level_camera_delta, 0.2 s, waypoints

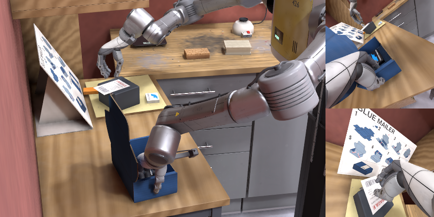R -192 767 1694, 1 100 -1, -97 1 25, 19, tips 16 33 134, 25 68 136, 6 68 135, -11 69 131. L -29 875 1161, 0 100 0, 35 0 -94, 4, tips 17 -42 133, 25 -61 135, 6 -62 134, -11 -62 131. Base. Camera 911, 0 47 88, 100 1 0

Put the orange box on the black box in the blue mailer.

R491497518501519500505t499497500i500503500m500503500r500502500 L500501500500500500496t493471487i497515494m500507497r500505498 B500500500
